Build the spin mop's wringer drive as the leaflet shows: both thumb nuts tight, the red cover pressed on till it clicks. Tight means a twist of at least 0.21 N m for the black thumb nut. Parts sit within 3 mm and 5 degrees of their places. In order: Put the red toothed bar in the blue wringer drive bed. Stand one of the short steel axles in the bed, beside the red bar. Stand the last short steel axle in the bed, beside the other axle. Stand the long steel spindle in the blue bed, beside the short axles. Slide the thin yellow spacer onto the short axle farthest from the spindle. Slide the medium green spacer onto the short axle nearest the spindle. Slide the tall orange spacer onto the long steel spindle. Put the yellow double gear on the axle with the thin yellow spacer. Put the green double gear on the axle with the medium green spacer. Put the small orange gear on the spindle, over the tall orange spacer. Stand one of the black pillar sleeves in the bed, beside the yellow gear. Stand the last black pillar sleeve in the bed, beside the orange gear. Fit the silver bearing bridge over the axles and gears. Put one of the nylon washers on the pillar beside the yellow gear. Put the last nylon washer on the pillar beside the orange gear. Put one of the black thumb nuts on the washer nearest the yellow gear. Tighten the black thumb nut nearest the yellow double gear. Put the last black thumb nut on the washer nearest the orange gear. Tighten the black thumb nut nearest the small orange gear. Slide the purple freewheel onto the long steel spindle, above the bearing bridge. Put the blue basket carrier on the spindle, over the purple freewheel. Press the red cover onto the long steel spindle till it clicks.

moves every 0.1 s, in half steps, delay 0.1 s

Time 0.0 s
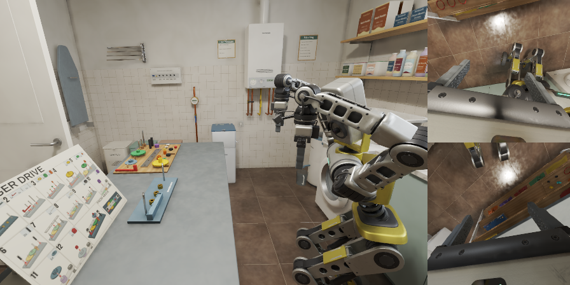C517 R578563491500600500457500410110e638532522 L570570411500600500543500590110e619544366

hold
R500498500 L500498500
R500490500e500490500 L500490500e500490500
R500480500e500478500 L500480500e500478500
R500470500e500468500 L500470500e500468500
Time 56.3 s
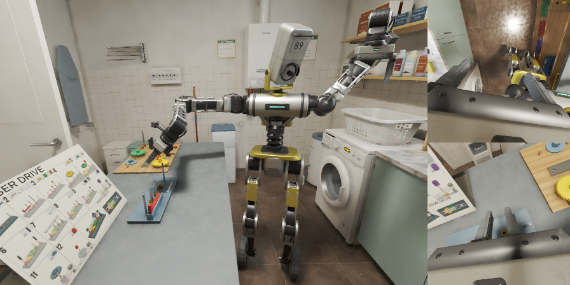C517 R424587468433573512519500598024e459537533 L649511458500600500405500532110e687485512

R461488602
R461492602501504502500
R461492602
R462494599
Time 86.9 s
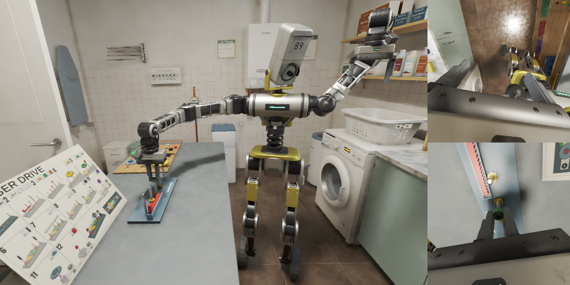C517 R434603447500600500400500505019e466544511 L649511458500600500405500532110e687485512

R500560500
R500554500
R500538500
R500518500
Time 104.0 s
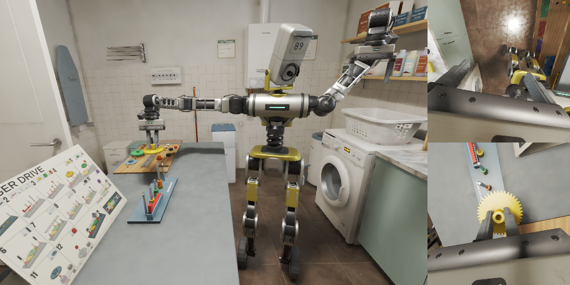C517 R427578477499596471400500504021e459540557 L649511458500600500405500532110e687485512

R515498395
R517504394
R514508393
R514520396
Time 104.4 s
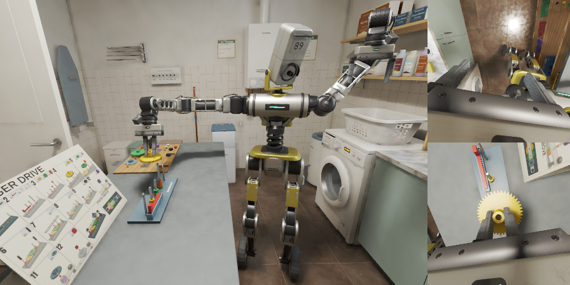C517 R430579454499596471400500504021e458538536 L649511458500600500405500532110e687485512

R513536403
R511550421
R506560451
R502550477
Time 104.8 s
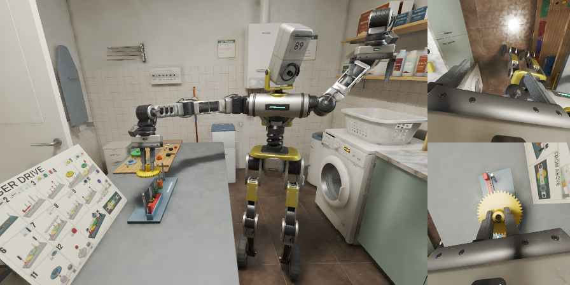C517 R433586434499596471400500504021e464540515 L649511458500600500405500532110e687485512

R498526494
hold
hold
hold
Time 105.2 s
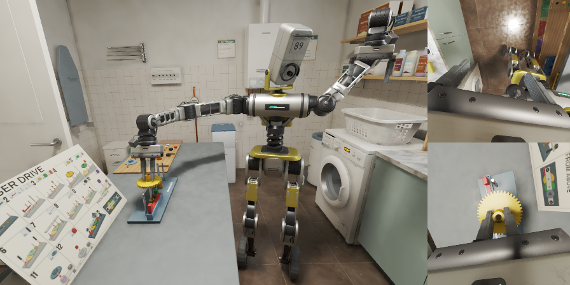C517 R433593431499596471400500504021e465543512 L649511458500600500405500532110e687485512

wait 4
R501506502
R501512502
R498514501
R500510500
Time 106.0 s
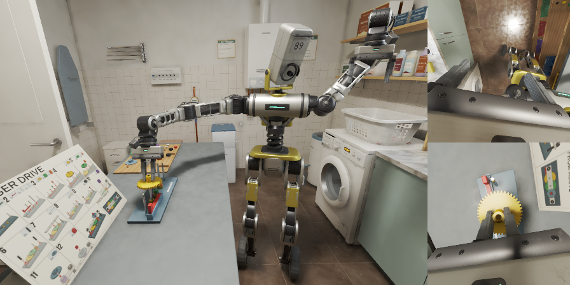C517 R433594431499596471400500504021e465543512 L649511458500600500405500532110e687485512

R500508500
R500508500
R500506500
hold
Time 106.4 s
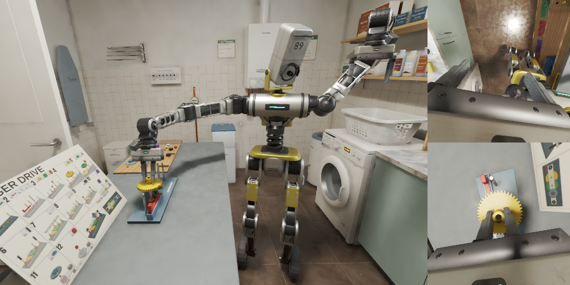C517 R433596431499596471400500504021e465544512 L649511458500600500405500532110e687485512

hold
R500522500
R500546500
R500556500
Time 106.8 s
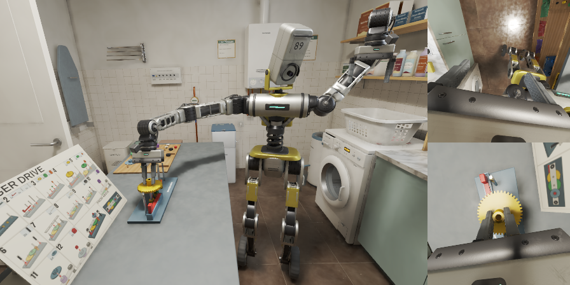C517 R433600431499596471400500504021e465545512 L649511458500600500405500532110e687485512

R500550500
R500534500
R500516500
R500504500
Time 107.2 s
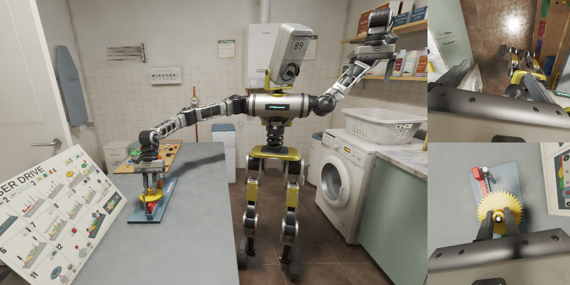C517 R433609431499596471400500504021e466549511 L649511458500600500405500532110e687485512

hold
hold
R500500500500500500516
hold
hold
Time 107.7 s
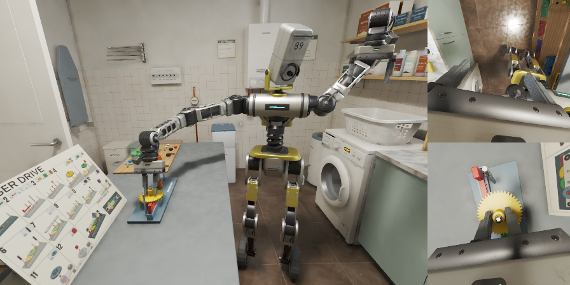C517 R433609431499596471400500504037e466550511 L649511458500600500405500532110e687485512

hold
R498476504500502500500
R497436509500504500500
R486422533498510501500
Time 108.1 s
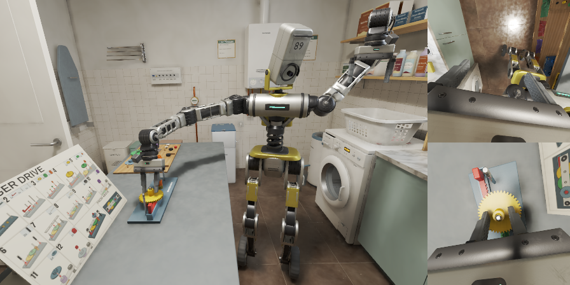C517 R433605431498596470400500505037e466549512 L649511458500600500405500532110e687485512

R471446569497520499500
R457474595496528500500
R452488603496532500500
R454492601496532500500
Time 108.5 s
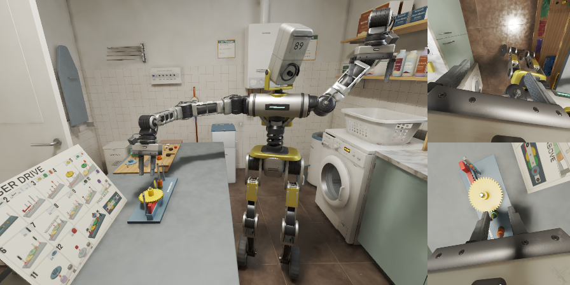C517 R426595447493595469402499521037e460544527 L649511458500600500405500532110e687485512

R457494602497530499500
R455496603497530499500
R454496601496532500500
R454498601497532502500
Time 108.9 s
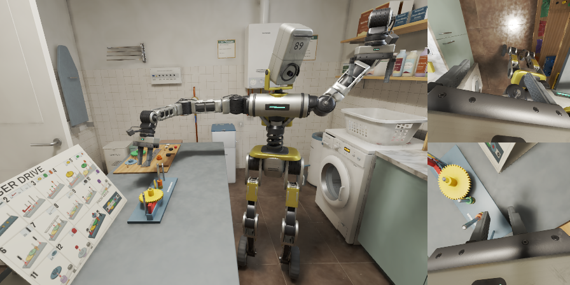C517 R416594469485594468410500544037e458543548 L649511458500600500405500532110e687485512

R453498604497530502500
R453498604497530502500
R453498604497532502500
R455500603497532502500
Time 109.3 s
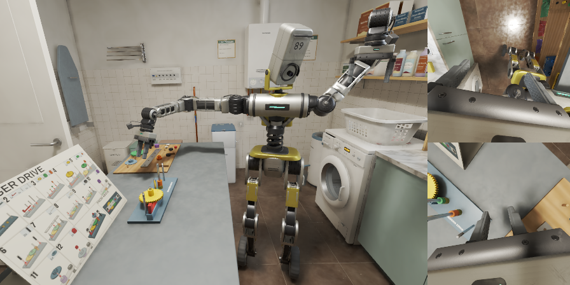C517 R406593491476592470423500563037e460540565 L649511458500600500405500532110e687485512

R455500603498530504500e521496555 Le500500500
R453500604498530504500
R453502604498532504500
R454504606499532503500
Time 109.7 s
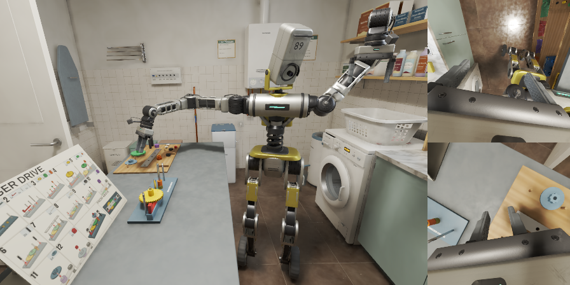C517 R396593514467591475439500580037e465539577 L649511458500600500405500532110e687485512

R456504605499530503500
R454506606498532504500
R453508604498532504500e514502522
R454510606499530506500e508506516
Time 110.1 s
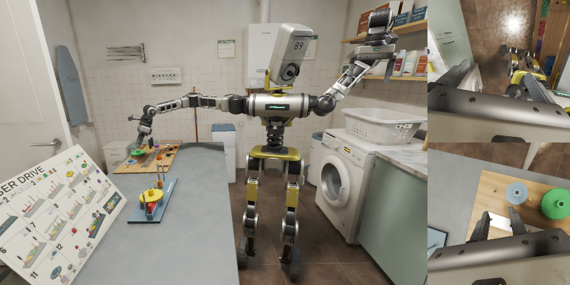C517 R387594537460590482460500592037e469537584 L649511458500600500405500532110e687485512

R456512605499530506500e508504512
R456518605500532504500e501502502
R457524602500532504500e493508493
R461534587499524503500
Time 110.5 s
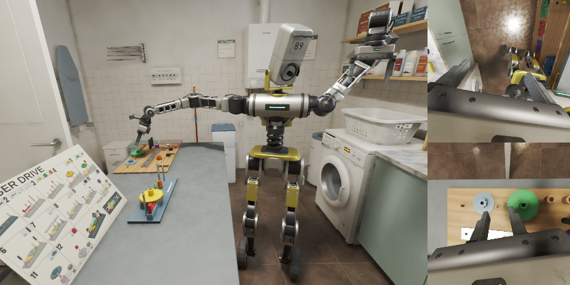C517 R377598559454588492482500598037e470538586 L649511458500600500405500532110e687485512

R471546566499514503500
R483538537501506502500
R494518516
hold
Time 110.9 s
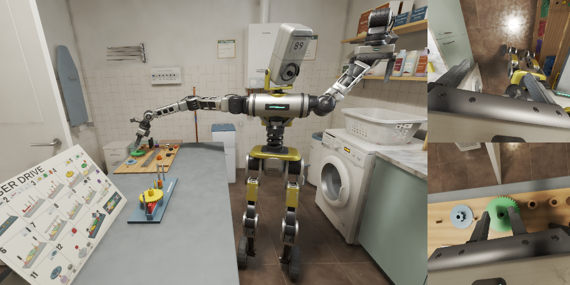C517 R372606572452588496491500600037e468541583 L649511458500600500405500532110e687485512

hold
hold
R500520500
R500540500
R500542500
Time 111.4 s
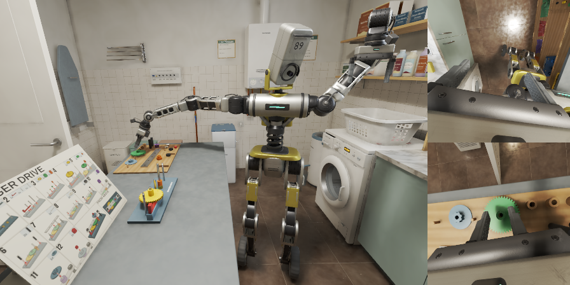C517 R372607572452588496491500600037e468541582 L649511458500600500405500532110e687485512

R500532500
R500522500
R500512500
R500506500
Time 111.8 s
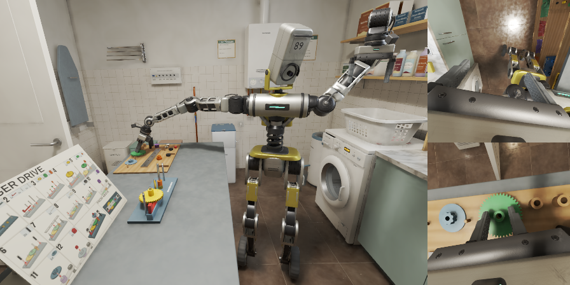C517 R372615572452588496491500600037e466543579 L649511458500600500405500532110e687485512

hold
hold
hold
R500500500500500500463
hold
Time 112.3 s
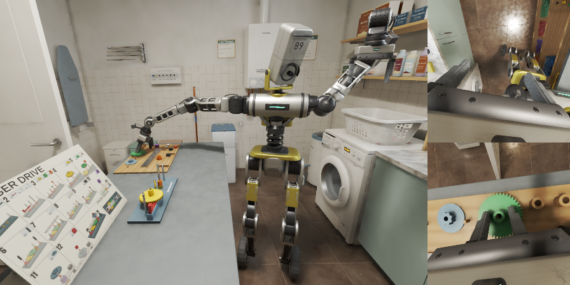C517 R372615572452588496491500600037e466543579 L649511458500600500405500532110e687485512

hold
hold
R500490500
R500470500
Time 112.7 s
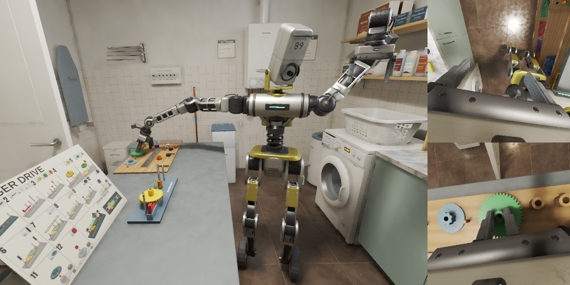C517 R372615572452588496491500600020e466543579 L649511458500600500405500532110e687485512

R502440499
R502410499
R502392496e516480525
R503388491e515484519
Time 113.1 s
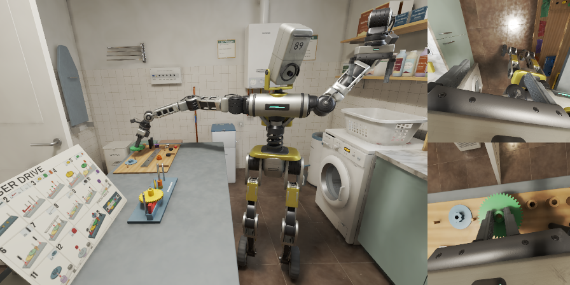C517 R372603572452588496491500600021e468540583 L649511458500600500405500532110e687485512

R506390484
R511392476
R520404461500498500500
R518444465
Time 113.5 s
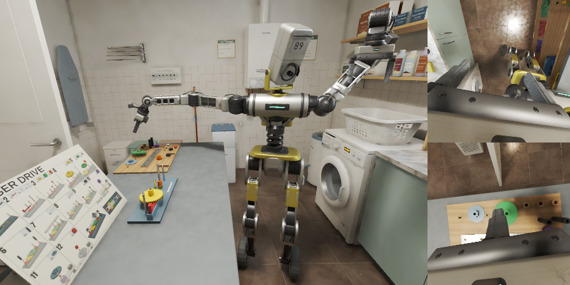C517 R374579569452588496491500600000e470535586 L649511458500600500405500532110e687485512

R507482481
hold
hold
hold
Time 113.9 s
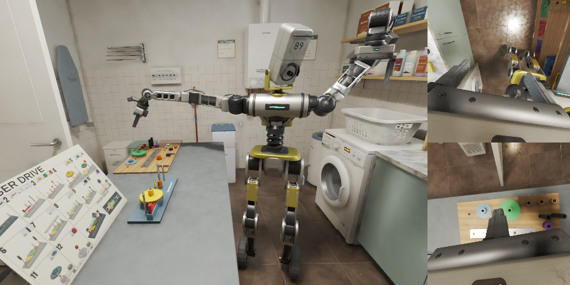C517 R376572564452588496491500600000e471533586 L649511458500600500405500532110e687485512

R499504503500500500537
R491524523
R485550539
R486576533
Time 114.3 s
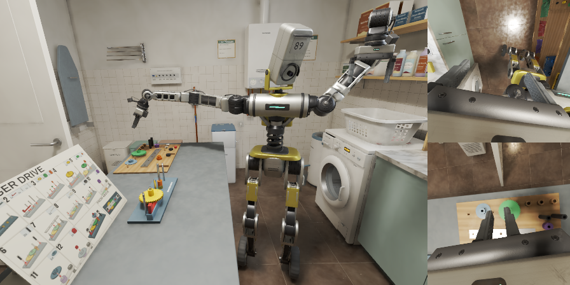C517 R375574566452588496491500600036e471534586 L649511458500600500405500532110e687485512

R494592516
R497598507500502500500
R499594503
R501578502
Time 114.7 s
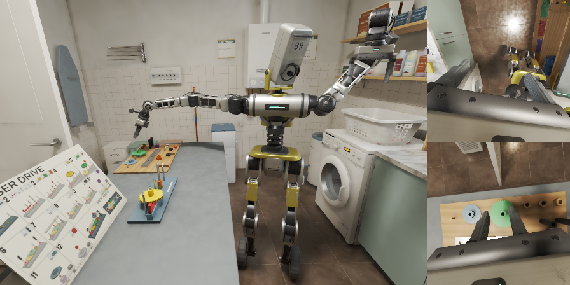C517 R373592570452588496491500600037e470537585 L649511458500600500405500532110e687485512

R501558502e494518494
R501532502
R500510500
hold
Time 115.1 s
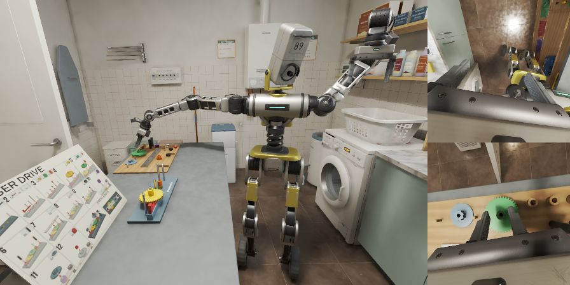C517 R373605571452588496492500600037e469540584 L649511458500600500405500532110e687485512

hold
R500520500
R500540500
R500544500
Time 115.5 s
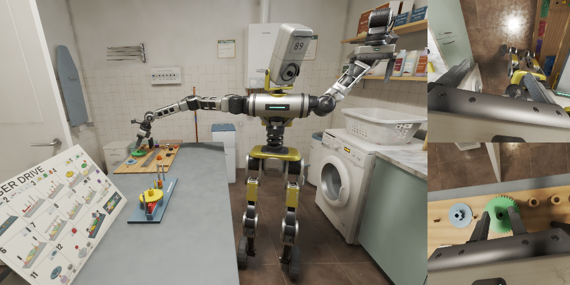C517 R373608571452588496492500600037e468541583 L649511458500600500405500532110e687485512

R500534500
R500520500
R500512500
hold
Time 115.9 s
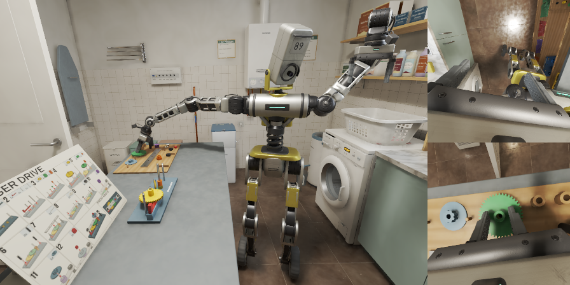C517 R373615571452588496492500600037e467542580 L649511458500600500405500532110e687485512

R500502500
hold
hold
R500500500500500500463
hold
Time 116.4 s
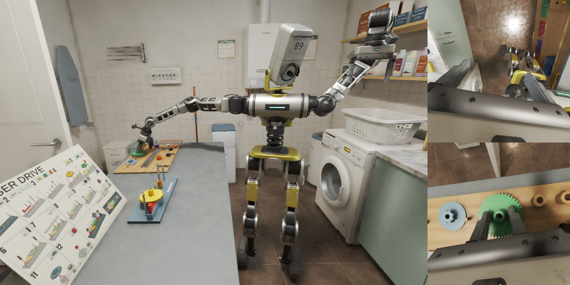C517 R373615571452588496492500600034e467542580 L649511458500600500405500532110e687485512

hold
hold
R500490500
R500470500
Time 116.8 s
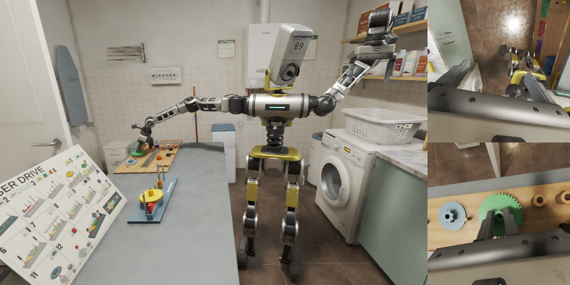C517 R373615571452588496492500600019e467542580 L649511458500600500405500532110e687485512

R502444499
R502416499
R502398496e515480523
R503394491e515486519
